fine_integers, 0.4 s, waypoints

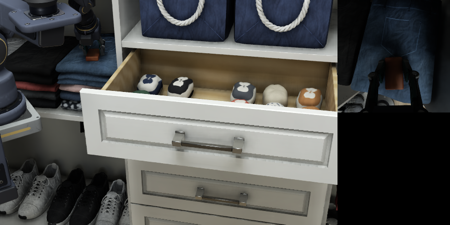R 507 415 894, 29 46 -84, 85 -53 0, 39. Camera -36 -956 1486, 44 75 -49, 85 -52 -2
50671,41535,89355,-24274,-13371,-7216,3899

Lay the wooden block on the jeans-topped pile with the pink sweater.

50695,41563,89602,-24268,-13367,-7229,6008
